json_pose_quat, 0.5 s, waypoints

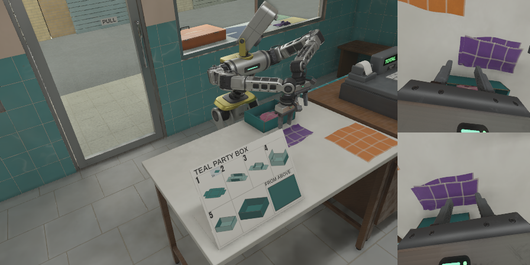R 547 -149 966, -4 0 -100, 7 -100 0, 52. L 475 36 979, 24 0 -97, -5 -100 -1, 52. Base. Camera 1422 -1055 1732, -76 37 -54, 50 86 -10
{"right": {"position": [0.547, -0.149, 0.966], "rotation": [0.000, -0.999, -0.037, 0.020], "gripper": 0.052}, "left": {"position": [0.475, 0.036, 0.979], "rotation": [0.003, -0.993, 0.026, -0.119], "gripper": 0.052}, "base": [0.000, 0.000, 0.000]}

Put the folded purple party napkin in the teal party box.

{"right": {"position": [0.551, -0.143, 0.963], "rotation": [-0.001, -1.000, -0.008, 0.022]}, "left": {"position": [0.476, 0.030, 0.976], "rotation": [0.001, -0.992, -0.002, -0.123]}}
